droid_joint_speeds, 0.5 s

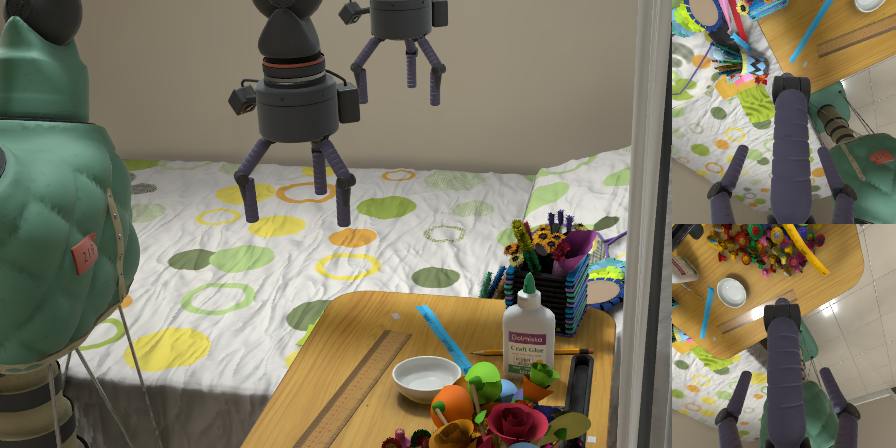R joints 3 26 14 85 -24 57 10, 573 -249 283, 1 1 -100, 0 -100 -1, 102. L joints -8 34 8 82 -23 61 20, 594 149 298, 0 0 -100, 0 -100 0, 102. Torso joints 226. Camera 909 -1261 698, -27 89 -37, 96 27 -5

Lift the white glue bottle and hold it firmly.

[-0.03, 0.09, 0.10, -0.01, 0.19, -0.47, 0.07, 0.00, 0.00, 0.00, 0.00, 0.00, 0.00, 0.00, 0.00, 0.00, 0.000]
